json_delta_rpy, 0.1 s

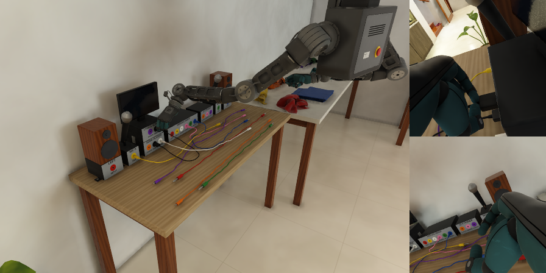R 338 -100 246, 8 89 -44, 99 -2 15, 9, tips 18 30 106, 18 64 108, 7 43 75, -10 40 66. L 545 657 113, 15 20 -97, 48 -87 -11, 0, tips 14 -39 106, 18 -56 109, 7 -45 63, -10 -43 56. Base. Camera -558 1274 726, 69 -56 -46, -64 -77 -1

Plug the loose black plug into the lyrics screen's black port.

{"left": {"position": {"x": -8.9, "y": 0.2, "z": -4.5}, "grip": 0.01}, "base": {"forward": 0.0, "left": 0.1, "turn_left": -0.1}}
